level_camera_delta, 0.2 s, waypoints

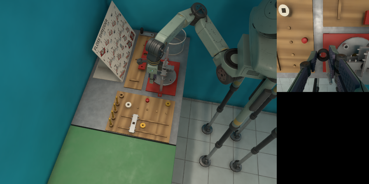R 74 1067 768, -1 100 -1, 21 1 98, 25. Base. Camera 2009, 0 84 54, 100 0 0

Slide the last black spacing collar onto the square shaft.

R527473538500500499490 B500500500
